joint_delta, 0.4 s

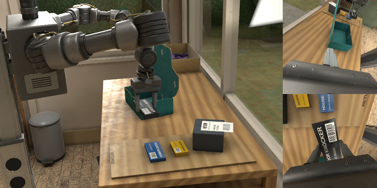R joints 108 38 -113 127 -72 7 88, 420 -248 125, -4 1 -100, -100 2 4, 57. L joints 91 49 -98 80 -45 46 48, 596 243 183, 1 -82 -57, -100 -1 0, 0. Torso joints 788. Base. Camera 5 -1458 697, 29 88 -37, 94 -33 -6

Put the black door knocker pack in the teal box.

R478297528346515514545495 L499501501503501498501501 B500500500
